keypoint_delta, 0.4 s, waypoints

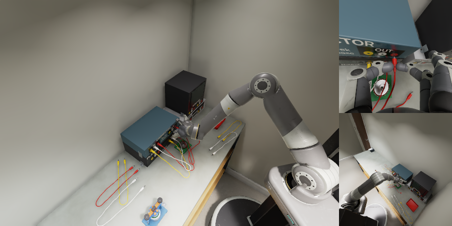R 60 879 822, -34 63 69, 68 -34 65, 4, tips 0 -17 158, 30 95 176, 0 11 161, -30 95 176. Base. Camera 1017, 0 67 75, 100 1 0

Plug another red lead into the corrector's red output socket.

R491500507503497503497500497t500522485i500499500m500466472r500499500 B500500500
